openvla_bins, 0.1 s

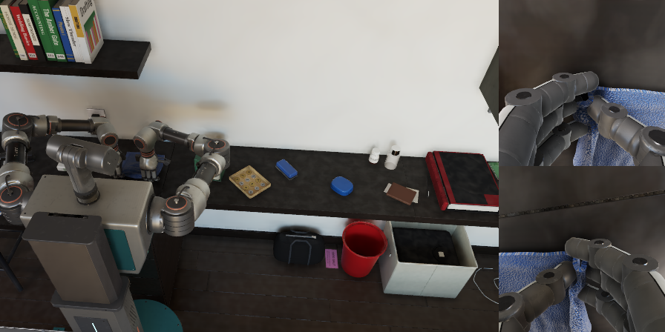R -435 52 1988, -2 70 71, -13 70 -70, 2, tips 0 -13 145, 23 -4 144, 0 7 148, -23 0 145. L -592 36 2001, -2 70 71, 13 -71 70, 1, tips 0 13 144, 23 4 144, 0 -7 148, -23 2 145. Base. Camera 1476, 2 -70 -71

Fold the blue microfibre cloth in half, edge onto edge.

128 125 127 128 128 128 0 128 128 128 128 128 128 128 128 128 128 128 128 128 126 127 128 128 128 0 128 128 128 128 128 128 128 128 128 128 128 128 128 128 128
